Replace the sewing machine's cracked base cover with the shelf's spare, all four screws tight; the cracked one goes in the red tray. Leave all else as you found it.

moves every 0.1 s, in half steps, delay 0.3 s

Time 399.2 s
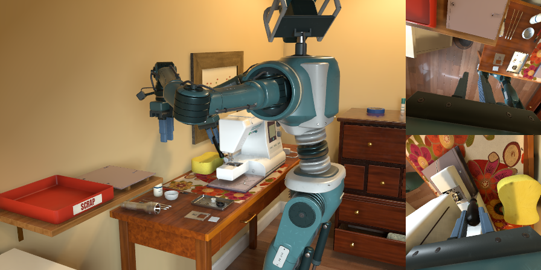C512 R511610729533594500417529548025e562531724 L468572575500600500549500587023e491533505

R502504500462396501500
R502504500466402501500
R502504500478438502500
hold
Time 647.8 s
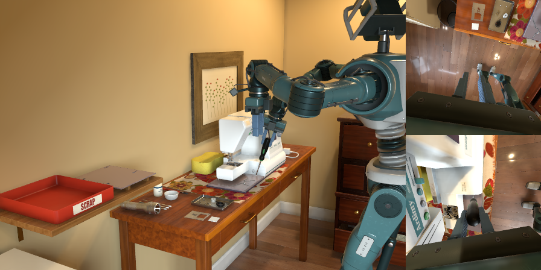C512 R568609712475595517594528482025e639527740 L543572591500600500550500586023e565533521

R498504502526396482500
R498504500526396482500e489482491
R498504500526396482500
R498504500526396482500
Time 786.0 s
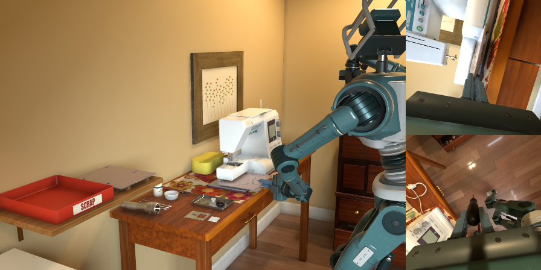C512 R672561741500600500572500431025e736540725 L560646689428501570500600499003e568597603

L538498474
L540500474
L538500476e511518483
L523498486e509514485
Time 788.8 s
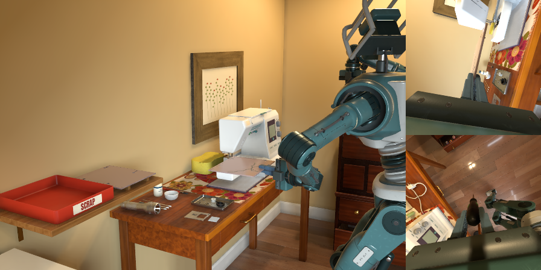C512 R672561741500600500572500431025e737540725 L546609621429501570500600500003e564566525

L435478444
L439480447500498502500
L463486467
L487494489
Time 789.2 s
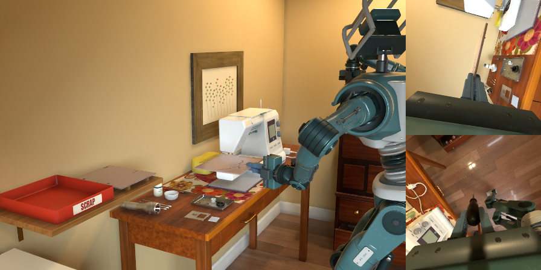C512 R672561741500600500572500431025e737540725 L533604608429500570501600500003e575555512

hold
hold
hold
hold
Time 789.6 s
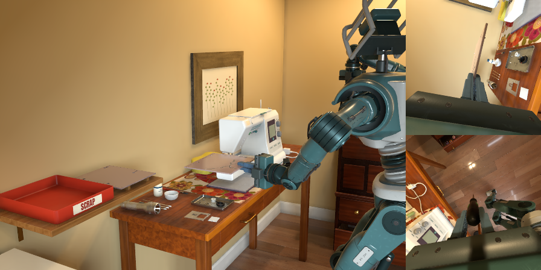C512 R672561741500600500572500431025e737540725 L528602604428500570500600500003e578553510

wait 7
Le504500498
Le506502495
hold
Le502502500
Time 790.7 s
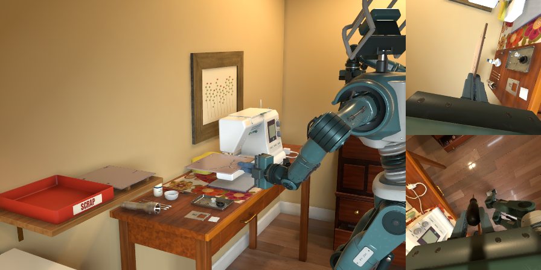C512 R672561741500600500572500431025e737540725 L528602604428500570500600500003e578553510

hold
Le504500498
Le504500498
Le502502500
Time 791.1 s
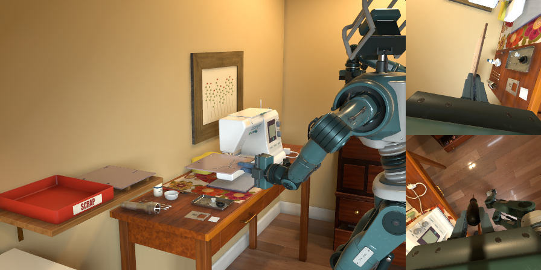C512 R672561741500600500572500431025e737540725 L528602604428500570500600500003e578553510

Le502500500
Le500500500
Le504500498
Le502502500
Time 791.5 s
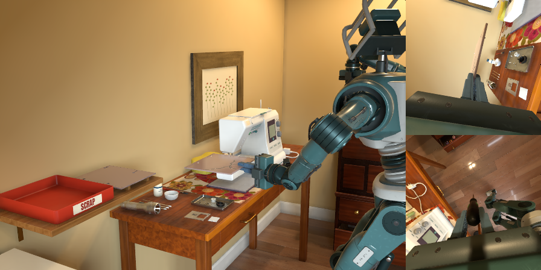C512 R672561741500600500572500431025e736540725 L528602604428500570500600500003e579554510

L500500498e502500500
Le502500500
Le502500500
L500500500e502502500
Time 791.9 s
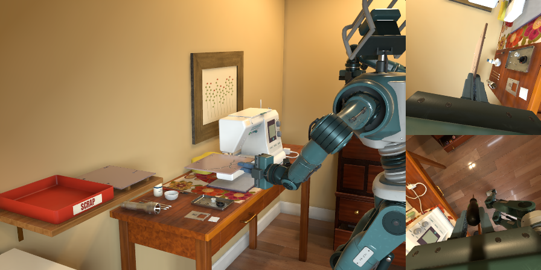C512 R672561741500600500572500431025e737540725 L528602604428500570500600500003e579554509

Le523522488
Le531530485
Le540534480
Le554544475
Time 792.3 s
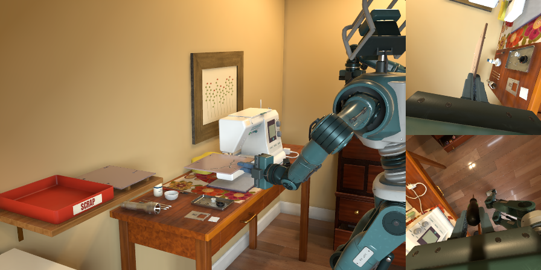C512 R672561741500600500572500431025e736540725 L528602604429500570500600500003e579554509

Le572556469
Le586566470
L492496479e586566476
Le549538489
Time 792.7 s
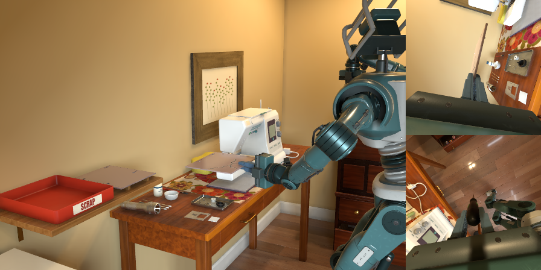C512 R672561741500600500572500431025e737540725 L529602607430500571501600501003e584561507

hold
hold
hold
hold
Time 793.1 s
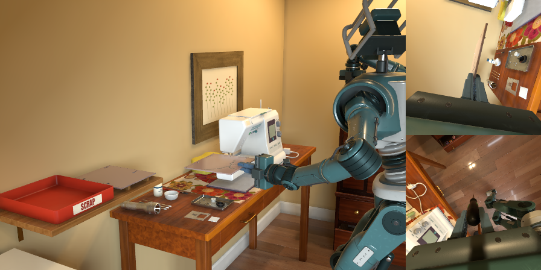C512 R672561741500600500572500431025e737540725 L528602604429500570500600500003e596569504

R500494500 L500492500
R500478500e498482502 L500478500e500480500
R500462500e500462500 L500462500e500464500
R500452500e500452500 L500450500e500454500
R500448500e498450500 L500448500e500452498
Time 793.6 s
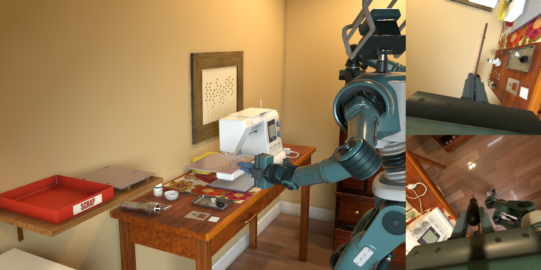C512 R672561741500600500572500431025e736540725 L528601604429500570500600500003e596569504

R500454500e500454500 L500454500e500458500
R502464500e500464500 L502464500e502464500
R500476500e504468498 L500474500e502474502
R500490500
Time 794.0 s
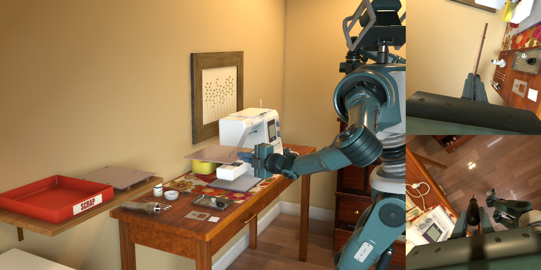C512 R672549741500600500572500431025e736528725 L528590604429500570500600500003e595557504

hold
hold
hold
hold
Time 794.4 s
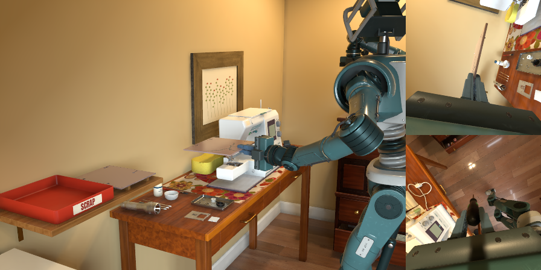C512 R672545741500600500572500431025e737524725 L528586604429500570500600500003e596554504

B501501500
B502503500
B503505500
B503506500
B502504500
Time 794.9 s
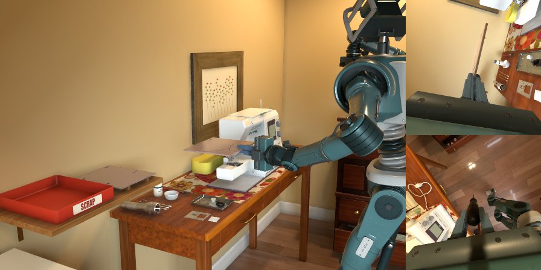C512 R671545741500600500572500431025e736524724 L527586604429500570500600500003e595554504

hold
hold
B500501500
hold
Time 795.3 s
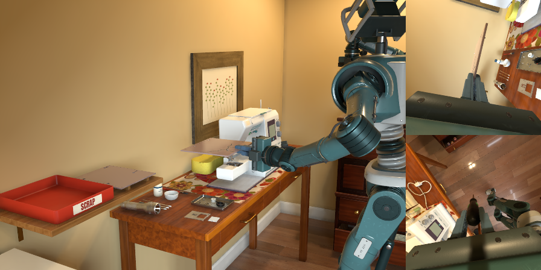C512 R669545740500600500572500431025e734524723 L525586603429500570500600500003e593554503

B501501500
B501501500
B501502500
B501502500
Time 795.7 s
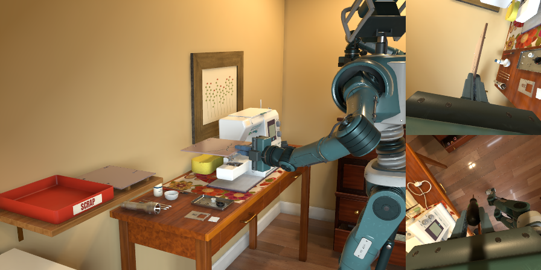C512 R669545740500600500572500431025e734524723 L525586603429500570500600500003e593554503

B502503500
B502503500
B502503500
B502503500
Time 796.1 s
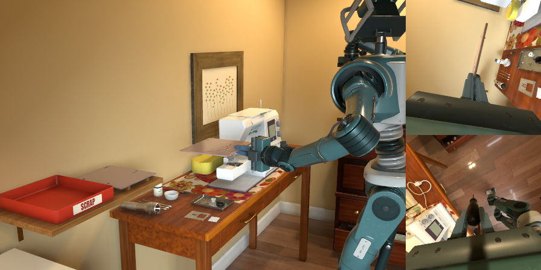C512 R668545739500600500572500431025e733524723 L524586602429500570500600500003e592554502

B502503500
B502503500
B502504500
B502504500
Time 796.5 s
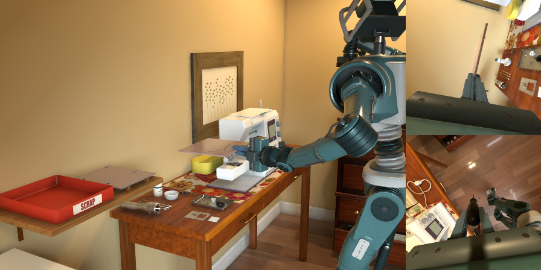C512 R667545739500600500572500431025e732524722 L523586602429500570500600500003e591554502

B502504501
B502504501
B502505500
B503505500
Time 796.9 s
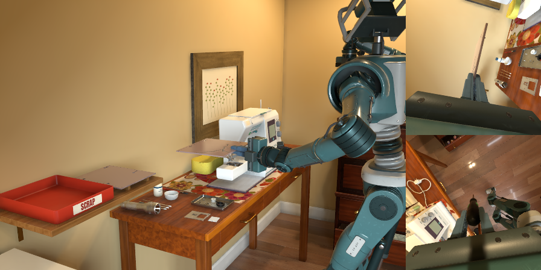C512 R665545738500600500572500431025e730524721 L521586600429500570500600500003e589554500

B503505500
B503504500
B503504500
B503505500
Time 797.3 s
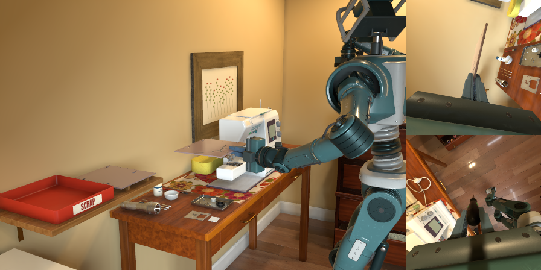C512 R663545736500600500572500431025e728524720 L519586599428500570500600500003e587554499

B502505500
B502505500
B503505500
B503504500
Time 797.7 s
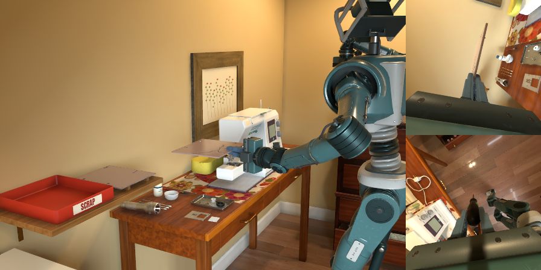C512 R661545736500600500572500431025e726524719 L518586598428500570500600500003e586554498

L500500500 B502504500
B502504500
B503505500
B503504500
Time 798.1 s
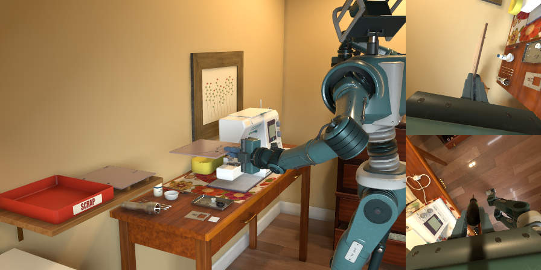C512 R659545734500600500572500431025e724524718 L515586597428500570500600500003e583554497

B502504500
B502504500
B502504500
B502503500
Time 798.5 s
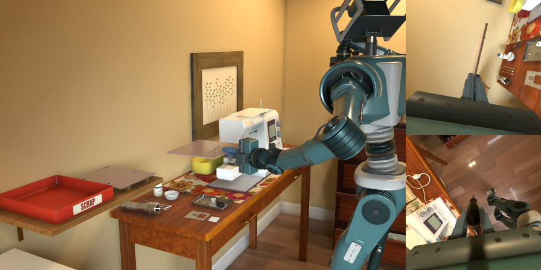C512 R657545733500600500572500431025e722524717 L513586596428500570500600500003e582554496

B502503500
B501503500
B501502500
B501502500
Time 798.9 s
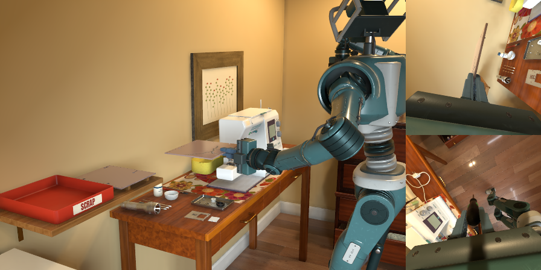C512 R656545732500600500572500431025e720524716 L512586595428500570500600500003e580554495

B502502500
B501502500
hold
B500501500
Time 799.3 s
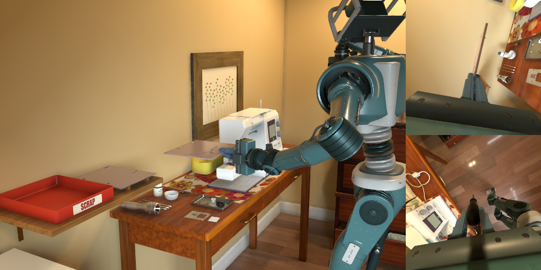C512 R655545732500600500572500431025e719524715 L511586594428500570500600500003e579554494

hold
hold
B501501500
B502503500
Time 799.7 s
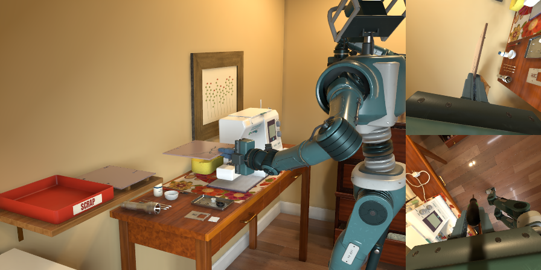C512 R654545731500600500572500431025e719524715 L511586594428500570500600500003e579554494

B503505500
B503505501
B502504501
hold
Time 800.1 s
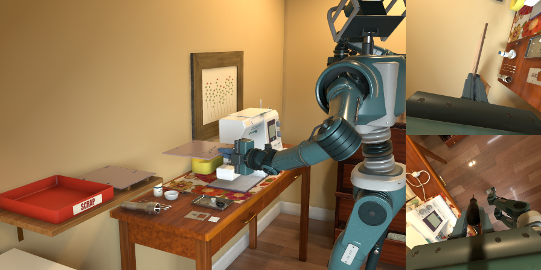C512 R654545731500600500572500431025e718524714 L510586594428500570500600500003e578554493

hold
hold
B501501500
hold
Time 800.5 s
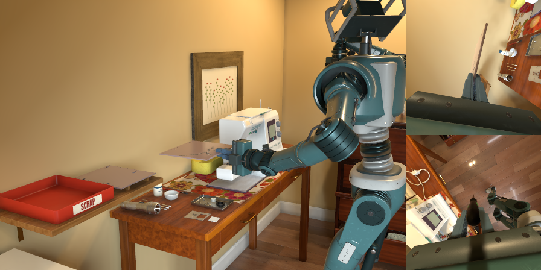C512 R652545730500600500572500431025e717524714 L508586592428500570500600500003e577554493

B501502500
hold
B501502500
B502503500
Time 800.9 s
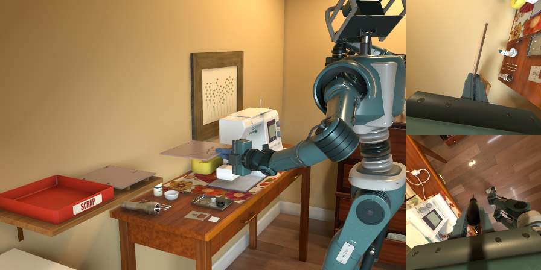C512 R651545730500600500572500431025e716524713 L508586592428500570500600500003e576554492

B502503500
B502503500
B502503500
B502503500
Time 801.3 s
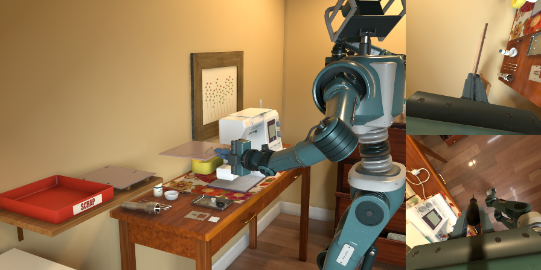C512 R650545729500600500572500431025e715524713 L507586592428500570500600500003e575554492

B502504500
B502504500
B502504500
B502504500
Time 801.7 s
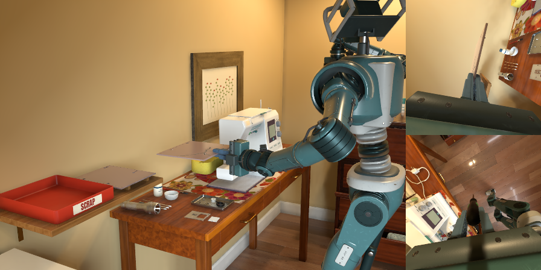C512 R649545729500600500572500431025e714524712 L506586591428500570500600500003e574554491

B502504500
B503504500
B503505500
B503505500
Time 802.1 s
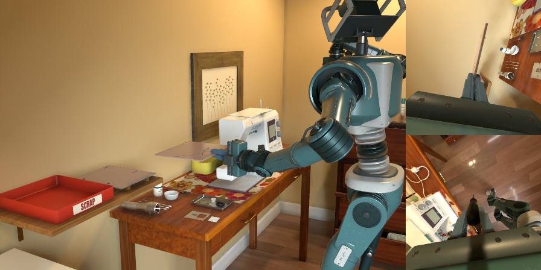C512 R647545727500600500572500431025e712524711 L504586590428500570500600500003e572554490

B502505500
B502505500
B503505500
B503504500
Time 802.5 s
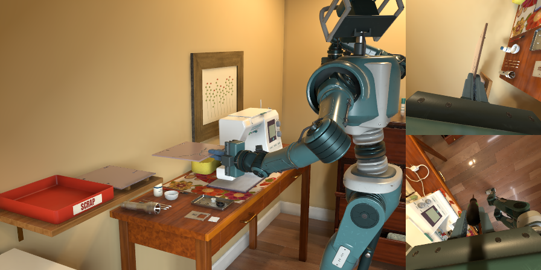C512 R645545726500600500572500431025e710524710 L502586589428500570500600500003e570554489

B503504500
B503505500
B503505500
B502504500
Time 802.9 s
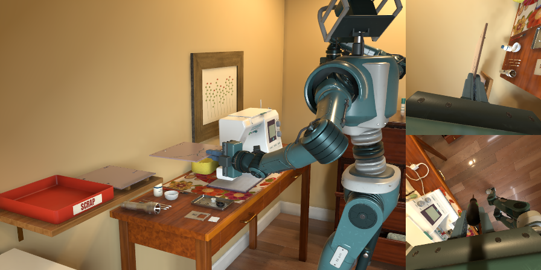C512 R643545725500600500572500431025e708524709 L500586587428500570500600500003e568554488

B502504500
B502504500
B502504500
B502504500
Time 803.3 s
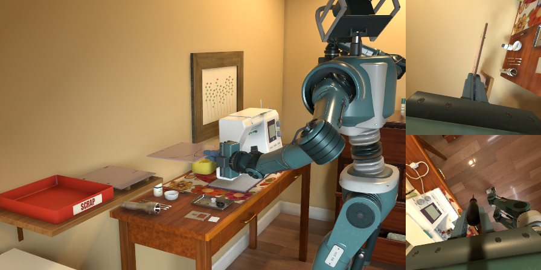C512 R641545724500600500572500431025e706524707 L498586586428500570500600500003e566554486

B503504500
B502504500
B502503501
B502503501
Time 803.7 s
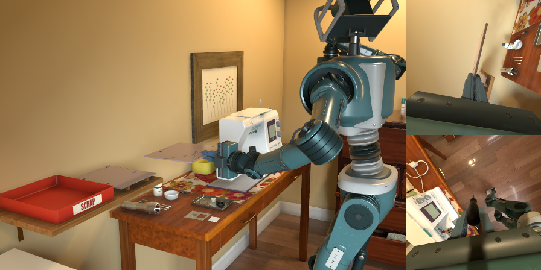C512 R640545723500600500572500431025e704524706 L496586585428500570500600500003e564554485

B502503500
B501503499
B501502500
B501502500
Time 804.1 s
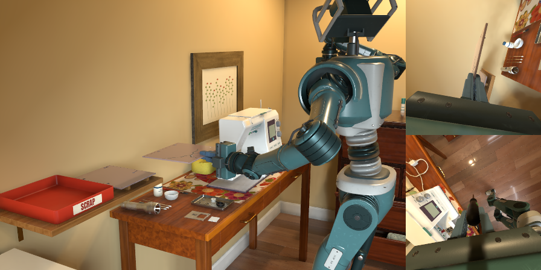C512 R638545722500600500572500431025e703524706 L495586584428500570500600500003e563554484

hold
B501501500
hold
B501501500
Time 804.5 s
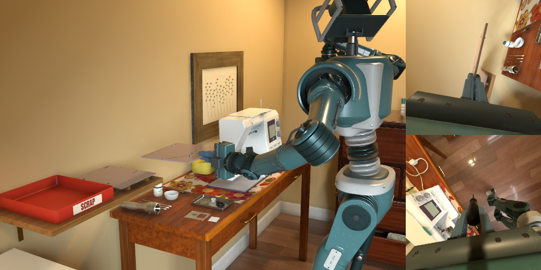C512 R637545721500600500572500431025e702524705 L494586584428500570500600500003e562554484

hold
hold
B501503500
B502505500
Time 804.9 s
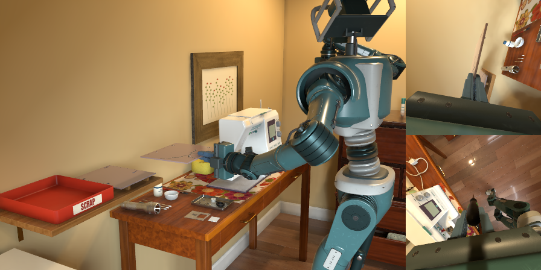C512 R637545721500600500572500431025e701524705 L493586584428500570500600500003e562554484

B503506500
B503505500
hold
hold
